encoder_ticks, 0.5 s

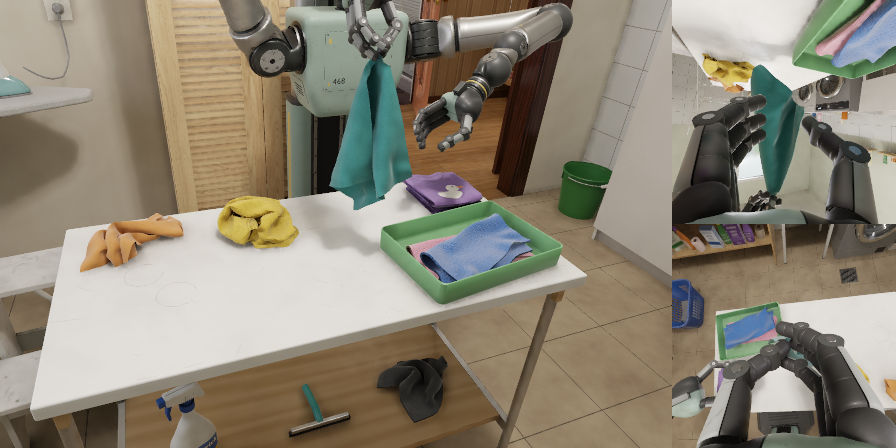R joints 161 31 -119 109 -71 23 -101, 552 -165 1207, 61 -1 -79, -7 -100 -5, 0, tips 0 -2 142, 23 0 144, 0 14 149, -23 0 143. L joints 112 55 -108 127 -24 6 8, 506 6 1001, 27 -81 -53, 95 32 0, 41, tips 0 30 145, 23 -29 147, 0 -29 146, -23 -29 147. Torso joints 603. Base. Camera 1327 -592 1374, -78 36 -51, 40 92 3
3879,2402,688,3285,1243,2309,897,0,0,-2,142,23,0,144,0,14,149,-23,0,143,3321,2674,822,3488,1774,2118,2140,41,0,30,145,23,-29,147,0,-29,146,-23,-29,147,603,0,0,2048

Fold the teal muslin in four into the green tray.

3879,2402,688,3285,1243,2309,897,0,0,5,139,23,1,144,0,0,143,-23,0,143,3321,2674,822,3488,1774,2118,2140,41,0,31,145,23,-29,147,0,-28,146,-23,-28,147,603,0,0,2048
